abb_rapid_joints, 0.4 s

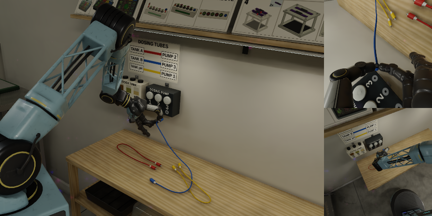R joints -17 50 32 101 -101 69 -13, 786 327 1036, 74 -37 -55, -20 66 -72, 6, tips 0 -18 159, 30 94 177, 0 11 162, -30 93 177. Torso joints 586. Base. Camera -18 -726 1632, 57 73 -37, 80 -60 5
MoveAbsJ [-16.6,49.9,31.7,101.3,-101.3,68.7,-13.3], vmax, fine, tool0;
g_MoveTo 6.4;
Set_thumb [0.0,-18.2,158.6];
Set_index [30.3,93.6,177.0];
Set_middle [0.0,11.5,161.7];
Set_ring [-30.3,93.3,176.5];
Set_torso [586.0];
Set_base [0.0,0.0,0.0];

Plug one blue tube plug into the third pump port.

MoveAbsJ [-17.4,51.6,30.7,96.7,-100.5,69.3,-14.6], vmax, fine, tool0;
g_MoveTo 0.0;
Set_thumb [0.0,-9.6,153.3];
Set_index [30.3,93.9,175.9];
Set_middle [0.0,-1.5,153.8];
Set_ring [-30.3,94.5,176.7];
Set_base [0.1,0.0,0.0];
